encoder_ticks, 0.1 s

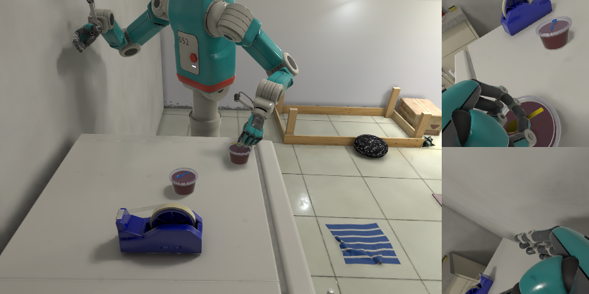R joints 21 45 -6 132 -118 48 -68, 354 -89 1129, 25 97 7, 91 -20 -37, 63, tips 10 -8 81, 14 69 82, 3 70 83, -8 70 80, -19 69 68. L joints -46 16 46 131 51 -52 30, 181 315 898, 32 -35 -88, -72 -69 1, 0, tips 13 -24 72, 14 -33 73, 5 -30 44, -6 -27 39, -14 -27 36. Torso joints 409. Camera 790 805 1371, -63 -57 -53, -69 72 4
2291,2565,1976,3552,704,2591,1273,63,10,-8,81,14,69,82,3,70,83,-8,70,80,-19,69,68,1521,2225,2576,3534,2627,1460,2393,0,13,-24,72,14,-33,73,5,-30,44,-6,-27,39,-14,-27,36,409

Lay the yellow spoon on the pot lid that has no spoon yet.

2290,2565,1976,3552,704,2590,1273,63,10,-8,81,14,69,82,3,70,83,-8,70,80,-19,69,68,1523,2222,2566,3520,2625,1473,2381,0,13,-27,71,14,-29,71,5,-30,44,-6,-28,39,-14,-27,36,409
